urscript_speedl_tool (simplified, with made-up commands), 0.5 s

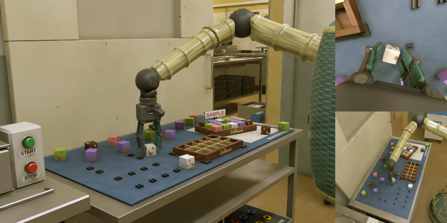R -74 374 1298, 0 100 0, -93 0 -36, 52. Camera 427, 0 19 98, 100 2 0

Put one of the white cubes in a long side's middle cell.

speedl(in_tool([0.000, -0.001, -0.005, 0.00, 0.00, 0.03]), a=5)
rq_move(175)
